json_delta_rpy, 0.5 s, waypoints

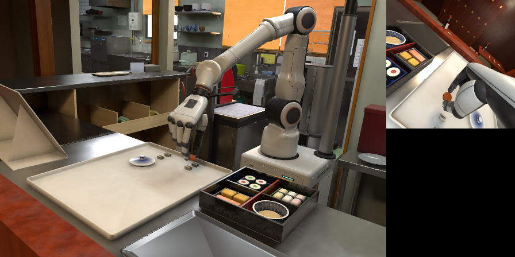R 497 -119 1019, -1 0 -100, 99 12 -1, 13, tips 22 42 176, 22 91 178, 10 63 94, -14 59 84, -30 58 76. Base. Camera 1295 524 1407, -75 -60 -28, -64 77 5

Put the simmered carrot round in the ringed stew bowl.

{"arm": {"position": {"x": 43.5, "y": 200.6, "z": -1.3}, "rotation": {"roll": 0.0, "pitch": -0.5, "yaw": -22.2}, "grip": 0.00, "thumb": {"thumb_x": 0.0, "thumb_y": 3.3, "thumb_z": -0.7}, "index": {"index_x": 0.4, "index_y": -3.6, "index_z": -0.8}, "middle": {"middle_x": -0.1, "middle_y": 0.2, "middle_z": 0.1}, "ring": {"ring_x": 0.5, "ring_y": 0.5, "ring_z": -0.2}, "little": {"little_x": 0.3, "little_y": 0.0, "little_z": 0.6}}}
